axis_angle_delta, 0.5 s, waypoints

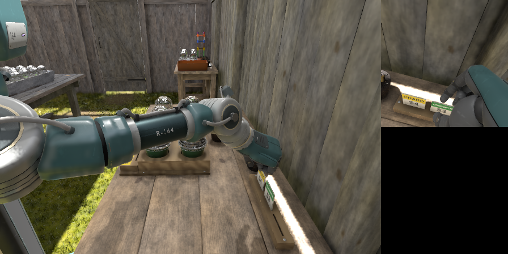R 632 -311 149, 22 36 -91, 89 -46 4, 8, tips 15 30 124, 15 64 125, 7 44 74, -10 41 66, -22 39 59. Base. Camera 312 -680 470, 31 85 -43, 94 -35 -1

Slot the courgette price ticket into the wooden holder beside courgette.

position: 2.5 -4.6 -4.2; rotation: 0.57 -0.67 -0.48 1.3; gripper: 0.9; thumb: 0.0 0.0 0.0; index: -0.1 0.1 0.0; middle: 0.0 0.0 -0.1; ring: 0.0 0.0 0.0; little: 0.1 0.0 0.0
base: 0.0 0.0 0.0
